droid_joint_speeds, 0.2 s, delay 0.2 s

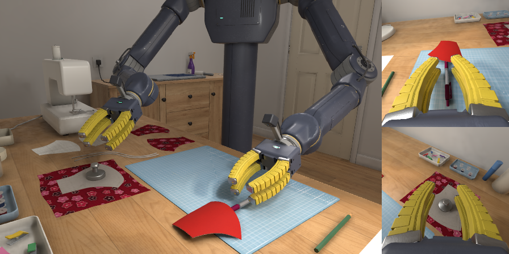R joints 36 25 -55 83 0 -57 -96, 780 -188 98, 91 -2 -42, -2 -100 0, 47. L joints 37 27 -58 64 -33 -3 -97, 790 176 40, 85 -43 -31, -45 -89 1, 25. Camera 1312 265 311, -90 -35 -26, -36 93 0

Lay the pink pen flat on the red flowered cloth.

[-0.03, 0.00, 0.03, 0.13, 0.13, -0.19, -0.01, 0.77, -0.03, -0.04, 0.06, -0.05, -0.04, 0.04, -0.04, 0.78]
